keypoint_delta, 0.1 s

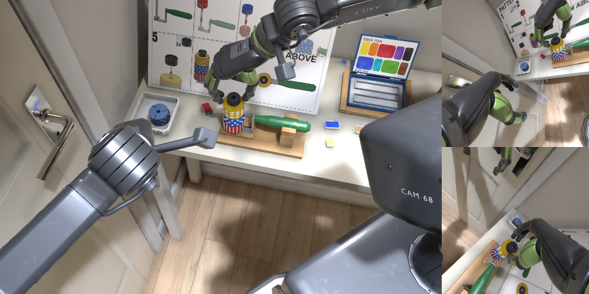R 5 636 517, 0 100 1, -100 0 5, 36, tips 15 21 124, 23 72 125, 6 72 125, -10 40 66, -21 39 59. L -140 592 334, 0 100 0, 28 0 -96, 60, tips 15 -9 125, 24 -84 125, 6 -84 126, -10 -40 66, -21 -39 60. Base. Camera 1567, -3 85 53, 100 3 0

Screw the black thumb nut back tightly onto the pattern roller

R500500500491501501510501500t500507500i500493500m500493500r500500500l500500500 L500500500499500504501500496t500500500i500499500m500500500r500500499l500500500 B500500500
